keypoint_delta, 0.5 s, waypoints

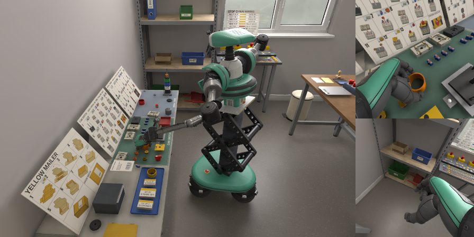R 262 621 2038, -39 92 0, 1 0 100, 43, tips 15 7 124, 15 86 126, 6 44 74, -10 40 66, -21 39 60. L -219 918 1103, 11 92 38, 96 0 -27, 32, tips 15 -14 125, 15 -78 125, 7 -44 74, -10 -40 66, -21 -39 60. Base. Camera 942, -1 55 84, 100 1 0

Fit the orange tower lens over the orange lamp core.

R500500499500501507501501498t500500500i500500500m500500500r500500500l500500500 L500489500482500505518500495t501493500i501508500m500500495r500500495l501499496 B500500500
